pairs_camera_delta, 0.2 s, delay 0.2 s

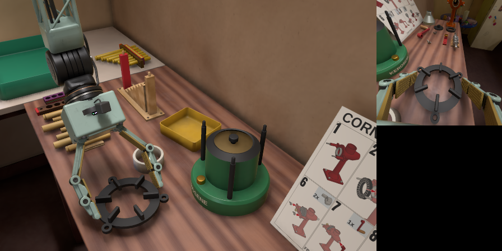R -137 165 751, 41 91 -4, -81 34 -48, 144. Camera 1397, 0 -82 -58

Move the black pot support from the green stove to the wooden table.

position x=+0 y=+9 z=+8 rotation rx=+0.1 ry=-0.1 rz=-0.2 grip=-11
